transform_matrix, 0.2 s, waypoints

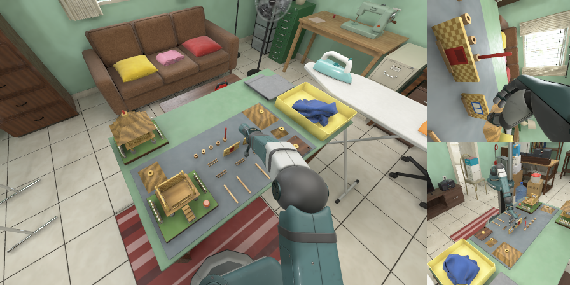R 330 721 92, 58 24 -78, -33 94 5, 23, tips 15 28 124, 21 65 125, 4 66 125. Base. Head 72 54. Camera -37 243 803, 18 55 -81, 95 -32 0
matrix: -0.748 -0.325 0.579 0.330 -0.223 0.944 0.242 0.721 -0.625 0.052 -0.779 0.092; gripper: 0.023; thumb: 0.015 0.028 0.124; index: 0.021 0.065 0.125; middle: 0.004 0.066 0.125
base: 0.000 0.000 0.000
head: 1.248 0.949

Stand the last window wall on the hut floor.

matrix: -0.747 -0.327 0.578 0.330 -0.224 0.943 0.245 0.721 -0.626 0.054 -0.778 0.088; thumb: 0.015 0.028 0.125; index: 0.021 0.065 0.126; middle: 0.004 0.065 0.126
